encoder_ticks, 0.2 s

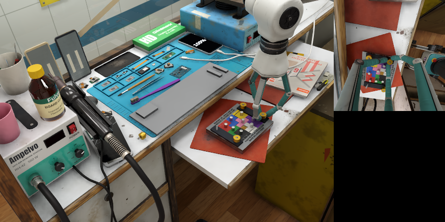R joints 128 44 -93 111 -80 92 87, 547 -107 748, 0 0 -100, -94 33 0, 15, tips 0 -12 198, 15 3 199, -13 3 199. Torso joints 76. Base. Camera 235 498 1339, 57 -49 -65, -70 -71 -8
3500,2546,994,3315,1142,3099,3037,15,0,-12,198,15,3,199,-13,3,199,76,0,0,2048

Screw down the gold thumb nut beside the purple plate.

3500,2546,994,3315,1142,3100,3034,18,0,-14,198,16,5,199,-15,5,199,76,0,0,2048
